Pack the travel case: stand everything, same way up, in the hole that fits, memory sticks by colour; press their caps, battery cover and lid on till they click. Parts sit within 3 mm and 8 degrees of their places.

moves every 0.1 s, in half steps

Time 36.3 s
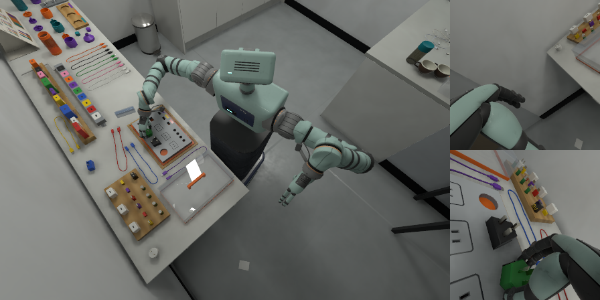C563 R413744394496600501469500405038t512510605i520561606m505561606e431711488 L571678300500600500559500581081t513510603i518411604m503410605e646676330

R503494505t500498500i500502500m500502500
Rt500494499i500510499m500510499
R501490504t500493500i500514500m500514499
R500472502t500496500i500511500m501511500
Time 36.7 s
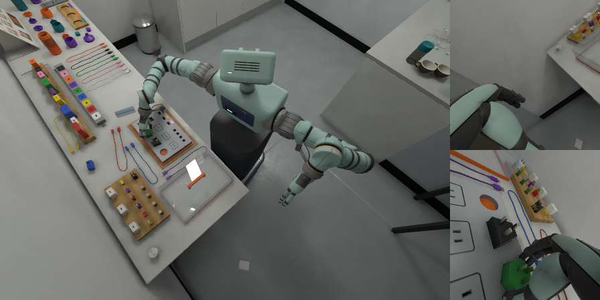C563 R414743395496600501469500405052t512506604i520570605m505570605e431710489 L571678300500600500559500581081t513510603i518411604m503410605e646676330

R498454499500502500500i500504500m501504500e486474493
R480446484500508500500t500501500i500499500e474464477
R455446467500516498500e462456460
R430458449500524498500e455460439
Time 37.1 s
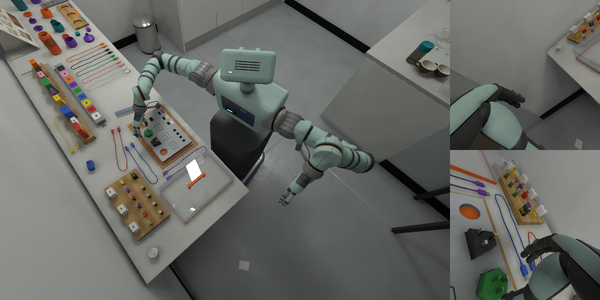C563 R409733391497600502463501407057t512504605i520574605m506574605e425702484 L571678300500600500559500581081t513510603i518411604m503410605e646676330

R411474435498532499500e455478420
R401484429498536500500e460504409
R401492427498536500500e466522399
R402496424498536500500e474528391 L503496503
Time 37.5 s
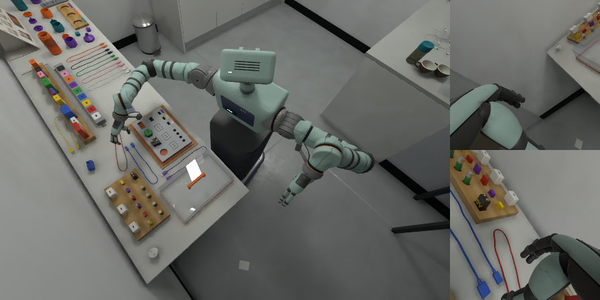C563 R388730376499600502441501419056t512505605i520574606m506574605e416701465 L571678300500600500559500581081t513510603i518411604m503410605e646676330

R402500424498536500500e481528385
R402504424497536503500
R402510424497536503500
R403512426497536503500
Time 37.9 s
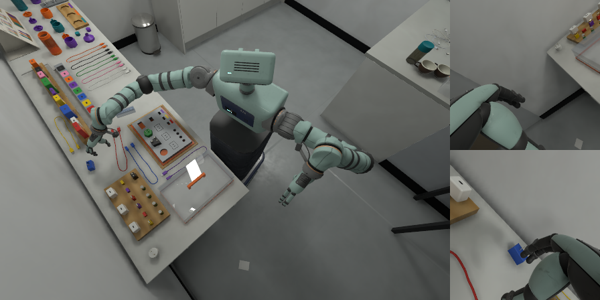C563 R365731359501600501421501438056t512505605i520574606m506574605e413705439 L571678300500600500559500581081t513510603i518411604m503410605e646676330

R410520431499534502500
R432528446499526502500
R456530463499516504500
R479518482499508504500
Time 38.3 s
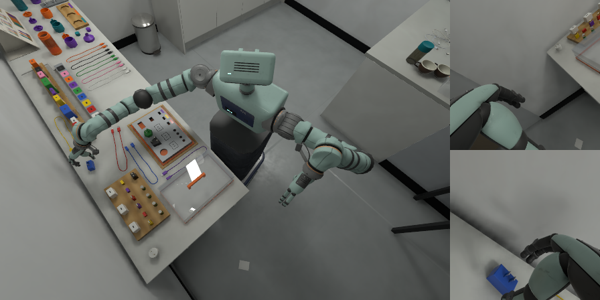C563 R349736347501600500411501455056t512505605i520574606m506574605e417700415 L571678300500600500559500581081t513510603i518411604m503410605e646676330

hold
hold
hold
hold
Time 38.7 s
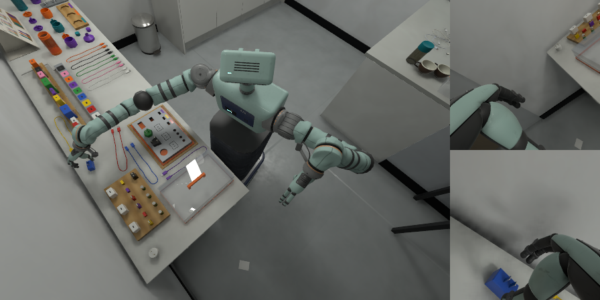C563 R348737347500600500410500456056t512505605i520574606m506574605e418700414 L571678300500600500559500581081t513510603i518411604m503410605e646676330

hold
hold
R503498503
R503498503
hold
